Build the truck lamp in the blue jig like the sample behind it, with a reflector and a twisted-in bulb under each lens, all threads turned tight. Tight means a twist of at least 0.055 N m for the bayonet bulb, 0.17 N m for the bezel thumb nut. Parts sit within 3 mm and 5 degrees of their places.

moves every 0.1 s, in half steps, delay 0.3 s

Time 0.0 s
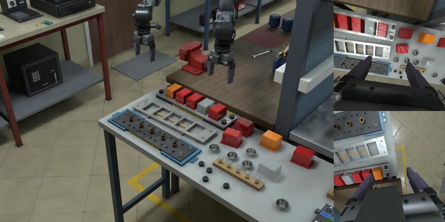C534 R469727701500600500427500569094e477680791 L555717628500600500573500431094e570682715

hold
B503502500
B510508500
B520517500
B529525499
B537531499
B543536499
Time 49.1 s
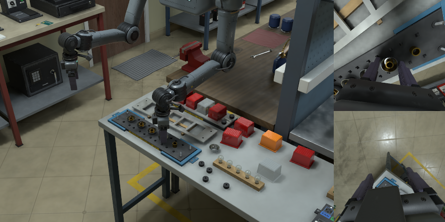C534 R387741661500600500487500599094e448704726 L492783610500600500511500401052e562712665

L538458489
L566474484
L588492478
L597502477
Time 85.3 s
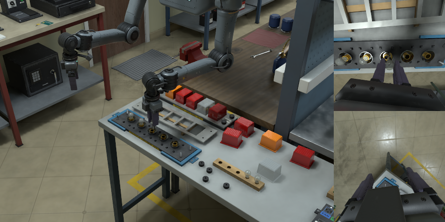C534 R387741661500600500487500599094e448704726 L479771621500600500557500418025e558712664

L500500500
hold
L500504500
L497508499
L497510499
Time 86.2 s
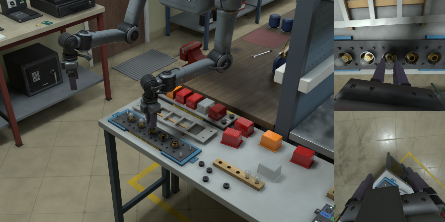C534 R387741661500600500487500599094e448704726 L479774621500600500558500418025e558712664

L500514500498508501500
L500508500498544501500
L500504500500582500500
L500504500500600500500
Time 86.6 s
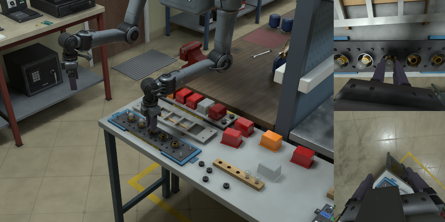C534 R387741661500600500487500599094e448704726 L479778621500600500556500417025e558712663

L502504499500604500500
L502504499500606500500
L501502497499598498500
L501500497499560498500
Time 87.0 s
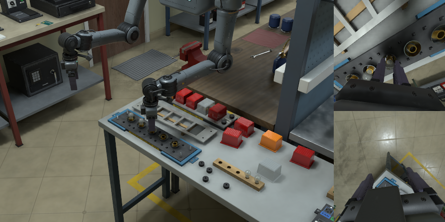C534 R387741661500600500487500599094e448704726 L478778622499600500490500400025e557712661

L501498497500524500500
L501496497
hold
hold
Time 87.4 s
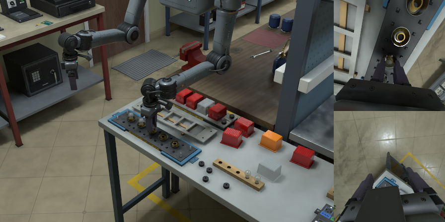C534 R387741661500600500487500599094e448704726 L478778622500600501447500415025e556711658

L501496497498500501511
hold
hold
hold
hold
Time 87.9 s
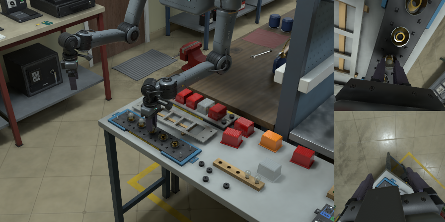C534 R387741661500600500487500599094e448704726 L478778622499600500446500416025e556711658

hold
hold
hold
hold
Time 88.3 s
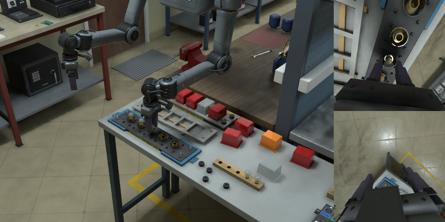C534 R387741661500600500487500599094e448704726 L479778621499600500446500416036e556711658

L500488500
L502472499
L507454496500496500500
L517446486499486498503
L546462465501466497500
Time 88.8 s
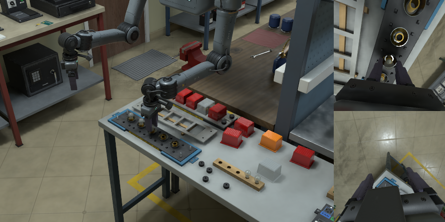C534 R387741661500600500487500599094e448704726 L479776621499600500446499416036e556712660

L574482445502448499500
L587496436500440500500
L588502433500438500500
L587502432499438498500
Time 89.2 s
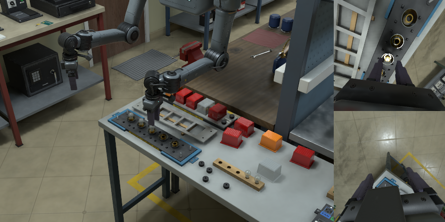C534 R387741661500600500487500599094e448704726 L486767616500600500463500407036e555712668

L588502433499438498500
L588502433500438500500
L588502433500438500500
L587502432497438499500
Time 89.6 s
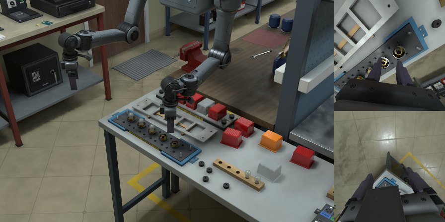C534 R387741661500600500487500599094e448704726 L505767601500600500509500400039e559712670

L587502432499438498500
L588502433499438498500
L585502433499438498500
L588502433499438498500
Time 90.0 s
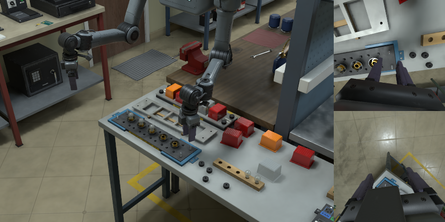C534 R387741661500600500487500599094e448704726 L525768586500600500554500416039e559712667

L587502432500438500500
L588502433500438500500
L588502433499438498500
L590502432499438498500
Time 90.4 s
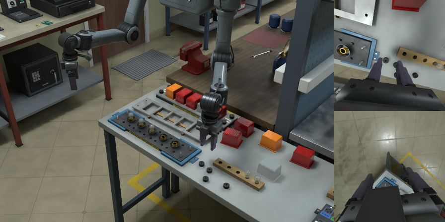C534 R387741661500600500487500599094e448704726 L544768571500600500587500451039e560712658

L587502432499440498500
L579506439499444498500
L569512448499450498500
L545518466499466498500
